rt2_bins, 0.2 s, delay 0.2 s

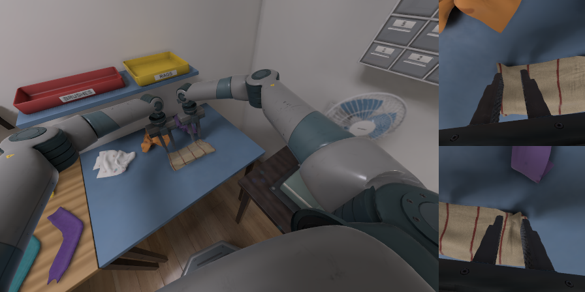R 720 -135 52, -8 -3 -100, 21 -98 1, 30. L 690 18 52, -9 -2 -100, 20 -98 0, 29. Base. Head -23 49. Camera 129 -30 652, 60 -25 -76, -38 -92 0

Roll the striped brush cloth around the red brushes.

0 128 128 131 129 125 128 195 128 128 131 129 124 128 196 128 128 128 128 128
